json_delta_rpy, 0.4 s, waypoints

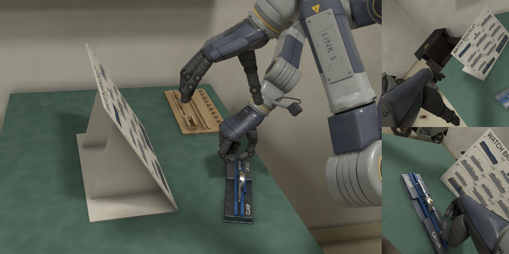R 420 20 44, 2 -3 -100, 82 57 0, 3, tips 18 34 106, 19 60 107, 6 43 73, -10 41 64, -22 40 57. L 437 321 342, 0 0 -100, -100 0 0, 96, tips 15 12 123, 21 -106 124, 4 -106 125, -13 -107 122, -28 -104 102. Base. Camera 370 1132 676, 13 -89 -44, -99 -16 3

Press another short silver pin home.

{"right": {"position": {"x": 4.4, "y": 2.7, "z": -11.3}, "thumb": {"thumb_x": 0.0, "thumb_y": 0.2, "thumb_z": 0.8}, "index": {"index_x": -1.0, "index_y": 0.0, "index_z": 1.0}, "middle": {"middle_x": 0.0, "middle_y": 0.0, "middle_z": 1.0}, "ring": {"ring_x": 0.0, "ring_y": -1.0, "ring_z": 2.1}, "little": {"little_x": 1.0, "little_y": -1.0, "little_z": 1.9}}, "left": {"position": {"x": 0.2, "y": 0.2, "z": -0.2}}, "base": {"forward": 0.1, "left": 0.0, "turn_left": 0.0}}
